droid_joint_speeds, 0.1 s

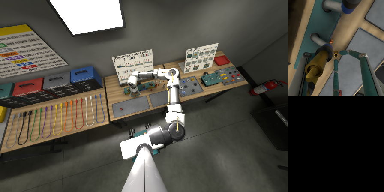R joints 96 27 -117 88 -85 65 63, 526 -62 41, 0 0 -100, -100 8 0, 30, tips 0 -21 199, 18 11 200, -18 10 199. Torso joints 397. Base. Camera 49 -24 1079, 38 -12 -92, -30 -95 0

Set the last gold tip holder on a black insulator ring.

[-0.04, 0.00, -0.01, -0.01, -0.03, -0.03, 0.00, 0.85, 0.000, 0.020, 0.000, -0.020, -0.021, 0.001, 0.021, -0.010, 0.001, 0.000, 0.000, 0.000, 0.00]
